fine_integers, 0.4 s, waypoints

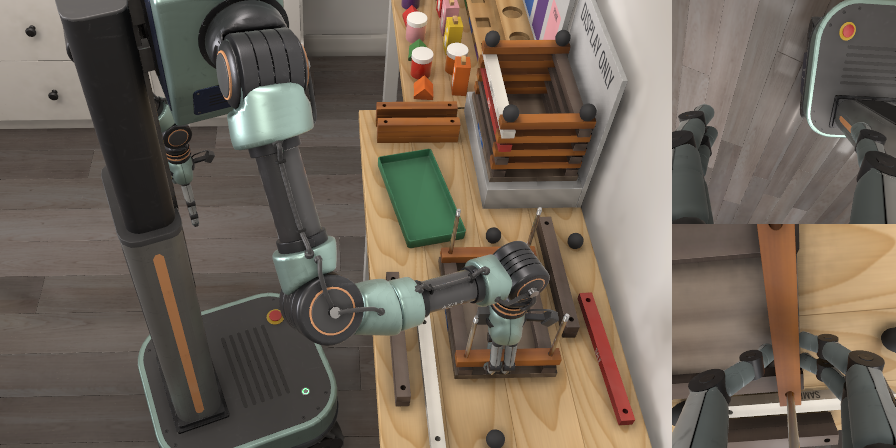R 378 -470 851, -1 -2 -100, -36 -93 2, 19, tips 0 -16 145, 12 20 146, -12 20 146. L -1 300 597, 0 0 -100, 0 -100 0, 126, tips 0 75 145, 12 -74 147, -12 -74 147. Base. Camera -138 -1020 2044, 24 59 -77, 93 -36 1
37833,-46988,85062,30682,-5763,-36,1934,0,-1631,14497,1151,1984,14589,-1152,2042,14637,-109,30008,59710,-31398,2,20,12610,0,7515,14544,1152,-7409,14653,-1151,-7409,14653,0,0,0

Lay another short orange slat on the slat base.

37833,-46988,85262,30657,-5747,4,3390,0,-2593,14521,1151,2746,14614,-1151,2806,14656,-91,29975,59667,-31405,2,14,12610,0,7515,14544,1151,-7410,14652,-1152,-7410,14652,8,-16,-2
